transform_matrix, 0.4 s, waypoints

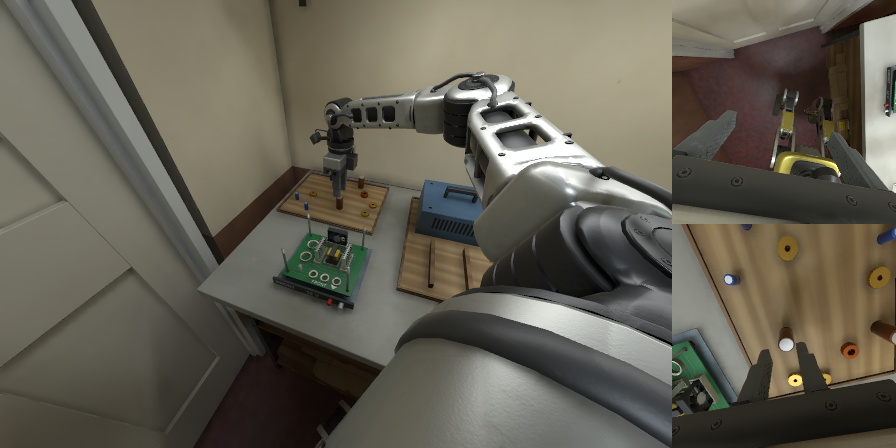R 512 -447 81, 0 0 -100, 39 -92 0, 30. L 283 192 366, 0 0 -100, 0 -100 0, 110. Base. Head -42 42. Camera 102 -57 450, 55 -50 -67, -67 -74 0
right matrix: 0.919 0.394 -0.003 0.512 0.394 -0.919 0.004 -0.447 -0.001 -0.004 -1.000 0.081; gripper: 0.030
left matrix: 1.000 0.000 0.000 0.283 0.000 -1.000 0.000 0.192 0.000 0.000 -1.000 0.366; gripper: 0.110
base: 0.000 0.000 0.000
head: -0.741 0.730

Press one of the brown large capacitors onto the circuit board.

right matrix: 0.919 0.394 0.002 0.514 0.394 -0.919 -0.002 -0.449 0.001 0.003 -1.000 0.078
left matrix: 1.000 0.000 0.000 0.282 0.000 -1.000 0.000 0.192 0.000 0.000 -1.000 0.366
